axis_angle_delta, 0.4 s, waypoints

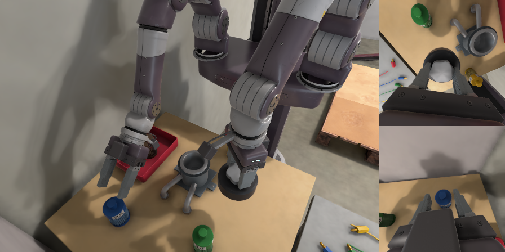R 633 -147 125, 80 5 -60, 7 -100 1, 56. L 460 110 169, 0 -1 -100, -67 -75 1, 53. Base. Camera 758 195 625, -57 -42 -71, -54 84 -5

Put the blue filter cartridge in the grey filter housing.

right position: 2.7 0.4 -3.5; gripper: 5.6
left position: 0.0 0.0 0.1; gripper: 4.4
base: 0.0 0.0 0.0
